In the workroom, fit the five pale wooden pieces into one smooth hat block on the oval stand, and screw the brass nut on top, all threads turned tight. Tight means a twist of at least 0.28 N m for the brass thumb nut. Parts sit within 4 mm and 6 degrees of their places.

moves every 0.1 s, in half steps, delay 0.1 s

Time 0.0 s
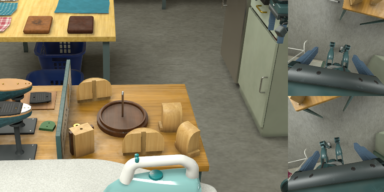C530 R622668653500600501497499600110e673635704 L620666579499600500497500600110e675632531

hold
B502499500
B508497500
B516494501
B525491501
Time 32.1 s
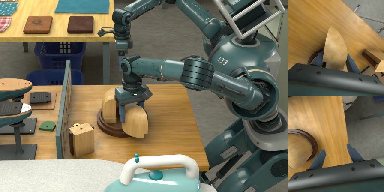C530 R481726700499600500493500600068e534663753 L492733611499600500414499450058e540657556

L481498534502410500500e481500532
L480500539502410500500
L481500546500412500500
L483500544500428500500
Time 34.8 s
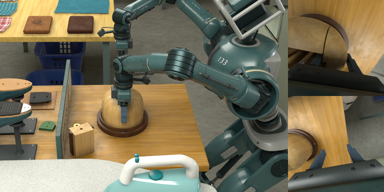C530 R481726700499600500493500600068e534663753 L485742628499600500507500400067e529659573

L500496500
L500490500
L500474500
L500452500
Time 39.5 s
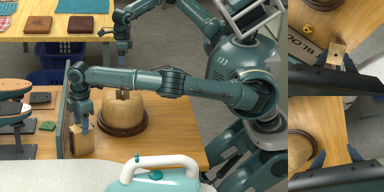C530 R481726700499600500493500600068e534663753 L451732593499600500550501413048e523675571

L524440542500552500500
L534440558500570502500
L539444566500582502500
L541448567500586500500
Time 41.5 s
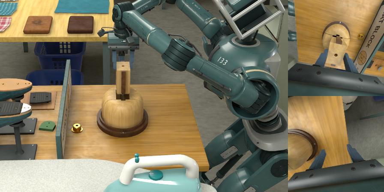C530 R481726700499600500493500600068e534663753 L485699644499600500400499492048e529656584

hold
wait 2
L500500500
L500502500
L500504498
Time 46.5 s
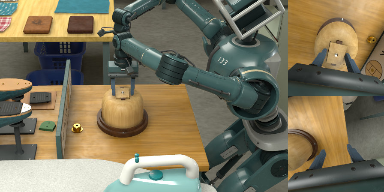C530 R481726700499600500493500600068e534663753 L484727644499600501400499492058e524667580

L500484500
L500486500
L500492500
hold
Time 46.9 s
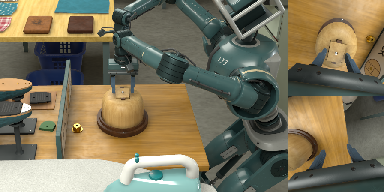C530 R481726700499600500493500600068e534663753 L484725644499600501400499492058e524666580

L500500500
L500500500500500500469
hold
hold
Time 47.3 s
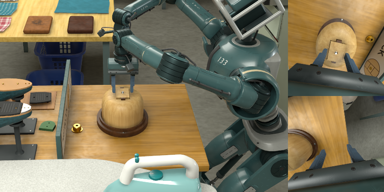C530 R481726700499600500493500600068e534663753 L484724644499600501400499492051e524666580

hold
hold
hold
L500504500
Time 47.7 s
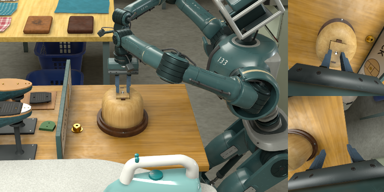C530 R481726700499600500493500600068e534663753 L484724644499600501400499492027e524666580

L500508500
L500512500
L500514500
L500516500
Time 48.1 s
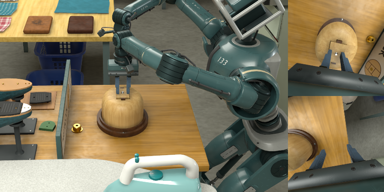C530 R481726700499600500493500600068e534663753 L484726644499600501400499492027e524666580

L500516500
L500512500
hold
L500512502
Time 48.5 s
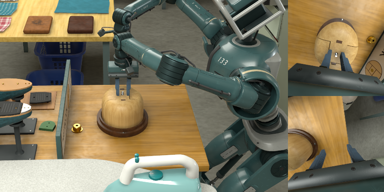C530 R481726700499600500493500600068e534663753 L484727644499600501400499492027e524667580

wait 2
L499504504
L499496504
L498480502500502500500
L492464497498508500500
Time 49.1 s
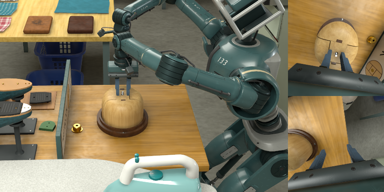C530 R481726700499600500493500600068e534663753 L484727644500600500400500493027e524667580

L479468489496524501500
L465482481496542501520
L446498472494562501500
L434508468492576501500
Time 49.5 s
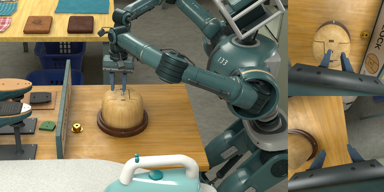C530 R481726700499600500493500600068e534663753 L479721641499600498401499515035e524666581

L432518468493580503500
L432526468493582505500
L434536468493582505500
L435548472495584507500e489528504
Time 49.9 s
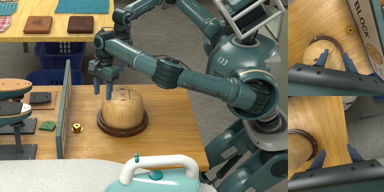C530 R481726700499600500493500600068e534663753 L464725634494600494426499568047e521673584

L439554475497582508500e490532499
L443554477497582508500
L444556480497578508500
L450550482499570508500
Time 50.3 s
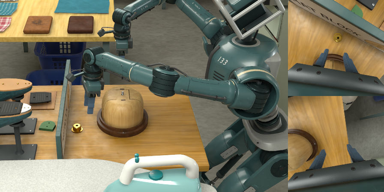C530 R481726700499600500493500600068e534663753 L451737629486599498478499597047e519680584

L464536486499552506500
L477524490499534504500
L488514496500520502500
L492506497500510502500
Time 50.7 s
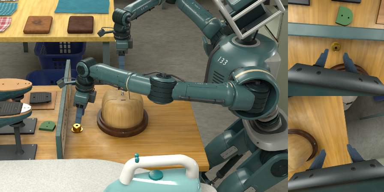C530 R481726700499600500493500600068e534663753 L444744626483599502512500599047e517687585

hold
hold
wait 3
L498508502
L498518502
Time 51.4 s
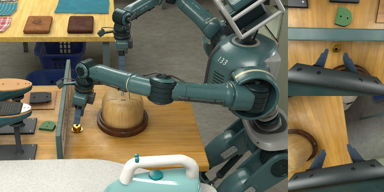C530 R481726700499600500493500600068e534663753 L444744626482598503514500599047e517688585

L496532501
L494538501
L492536501
L494530501502500500460
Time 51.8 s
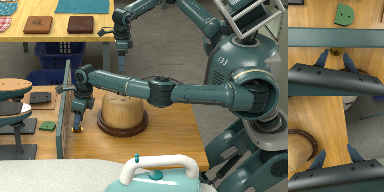C530 R481726700499600500493500600068e534663753 L443751626482598503514500599047e517691586

L496518499502500500460
L500510500500500500460
L500502500500500500467
hold
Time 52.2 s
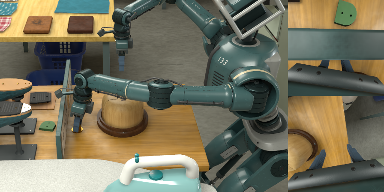C530 R481726700499600500493500600068e534663753 L442754626482598503514499599031e517694587

hold
L500494500500498500500
L502486500500492500500
L504472501500478500500
L508466501500462500500
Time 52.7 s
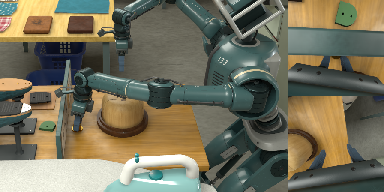C530 R481726700499600500493500600068e534663753 L442753626482598503510499600031e517693587

L514464502500442500500
L518468501498424500500
L520474501498416500500
L518480501500414500500
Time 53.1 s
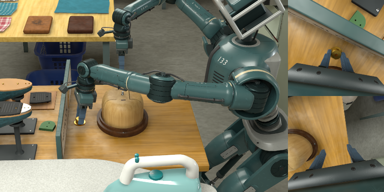C530 R481726700499600500493500600068e534663753 L445746626483598494464500593031e517688588

L520480503502414500500
L520480503500414500500
L520480501500414500500
L522478503500414500500
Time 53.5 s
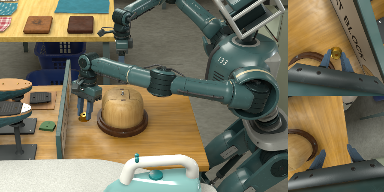C530 R481726700499600500493500600068e534663753 L449742627490598486416499554031e517685592

L522476503500414500500
L521476505500414500500
L521474505500412500500
L521472507500412500500
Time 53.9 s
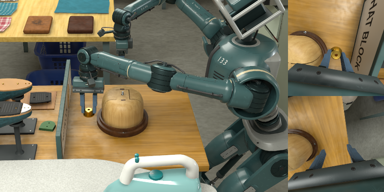C530 R481726700499600500493500600068e534663753 L454737628501599483400499493031e517684596

L521472507500414500500
L521470507500416500500
L521468509500414500500e506482503
L523470511500414500500e505480497
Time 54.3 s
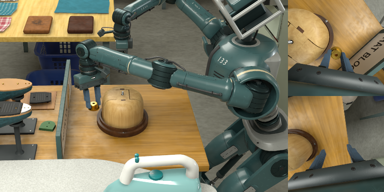C530 R481726700499600500493500600068e534663753 L459731629511599487423500436031e518682599

L523470511500412500500e502480488
L522472513500414500500
L526474516500414500500
L528478516500412500500
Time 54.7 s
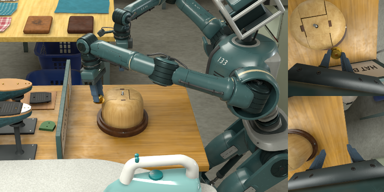C530 R481726700499600500493500600068e534663753 L463725632516599496477500403031e519677597

L530482517500412498500
L532484519500414498500
L533488521500414500500
L534488519500414500500
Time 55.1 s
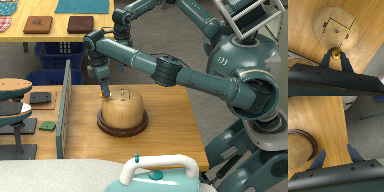C530 R481726700499600500493500600068e534663753 L470721636515599507539500408031e520673588

L535490519500412498500e520466459
L535492519500412498500e523460465
L537494522500412500500
L535498519500416500500
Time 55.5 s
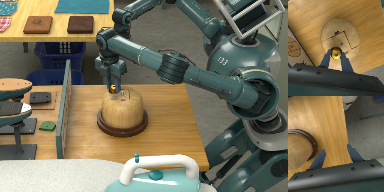C530 R481726700499600500493500600068e534663753 L477719640508598515587501450031e525666579

L530502517500426500500
L524502514500440498500
L517502509500460498500
L510500503500480500500
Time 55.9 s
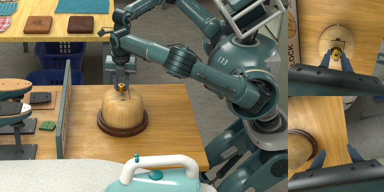C530 R481726700499600500493500600068e534663753 L483720644500598518600500497031e529659575

L504500503500492500500
hold
L500500500
hold
hold
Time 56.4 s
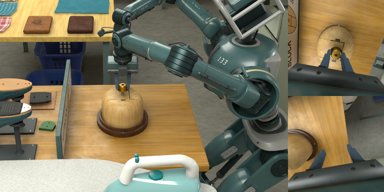C530 R481726700499600500493500600068e534663753 L484720644499598518600500503031e530657575

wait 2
L500502500
L500506500
L500508500
L500508500
L500510498
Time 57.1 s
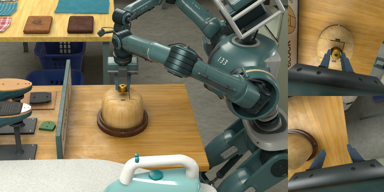C530 R481726700499600500493500600068e534663753 L484721644499598518600500503031e530658575

L500510498
L500510500
L500510500
L500506500
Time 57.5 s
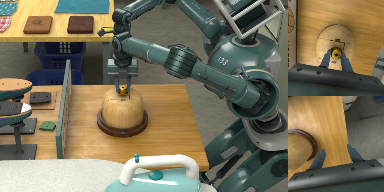C530 R481726700499600500493500600068e534663753 L484723644499598518600500503031e529659575

hold
L500502498
hold
hold
L500500500
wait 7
L500500500500500500511
hold
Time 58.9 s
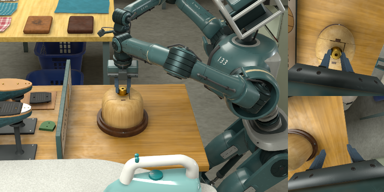C530 R481726700499600500493500600068e534663753 L484724644499598518600500503030e529659575

hold
hold
hold
L500502500498500500500
L502502498494500501500
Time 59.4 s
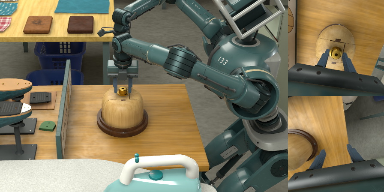C530 R481726700499600500493500600068e534663753 L484724644499598518600500503041e529659575

L502500500488500500500
L500498500484498500500
L500500500482498499500
L500500500484500500500
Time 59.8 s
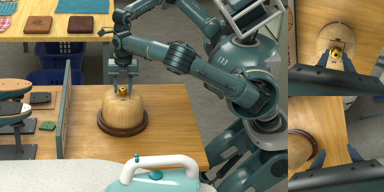C530 R481726700499600500493500600068e534663753 L484724644499600508600501504041e529657579

L500498502488500500500
L500500500492500499500
hold
hold
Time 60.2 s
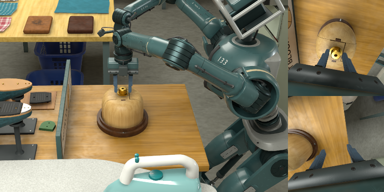C530 R481726700499600500493500600068e534663753 L484724644500600500600500504041e529656584

L500500500500500500460
hold
hold
hold
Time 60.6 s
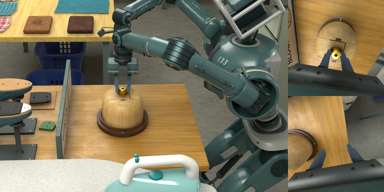C530 R481726700499600500493500600068e534663753 L484724644500600500600500504031e529656584

hold
hold
L502500500500546500500
L502500500500590500500
L502500500500610500500
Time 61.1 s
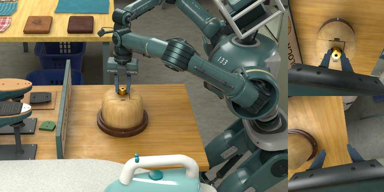C530 R481726700499600500493500600068e534663753 L484724644500600500598500482030e528657584

L502500500500612500500
L502500500500610500500
L502500500500610500500
L502500500500612500500
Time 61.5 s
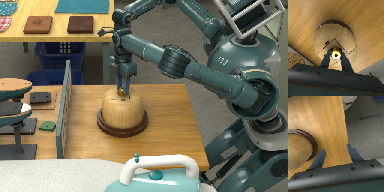C530 R481726700499600500493500600068e534663753 L484724644499600500556500417030e526662581

L502500500500612500500
L502500500500610500500e495516493
L502500498500610500500
L502500498500610500500
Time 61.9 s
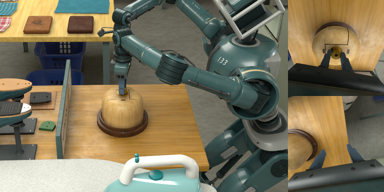C530 R481726700499600500493500600068e534663753 L484724644499600500479500402030e524667580

L502500498500612498500
L502500498500612500500
L502500498500612500500
L502500498498612500500
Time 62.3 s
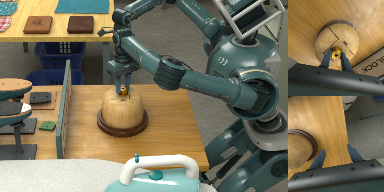C530 R481726700499600500493500600068e534663753 L484724644499600501414500449030e522671579

L502500498498610500500e496510499
L502500498498612500500
L500500498500612500500
L500500498500610500500
